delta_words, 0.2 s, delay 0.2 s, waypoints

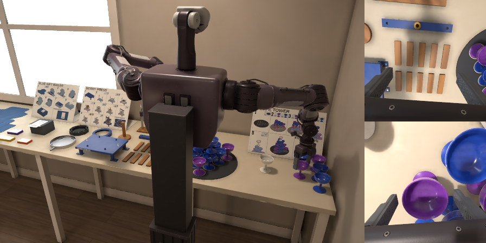R 633 801 1228, 0 100 0, 86 0 52, 96. L -166 612 1560, 0 100 0, 94 0 -33, 110. Base. Camera 877, 0 41 91, 100 1 0

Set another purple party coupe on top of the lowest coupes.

R down 2 near 1 tipaway 0 close 30 L left 1 tipaway 0 B501500500
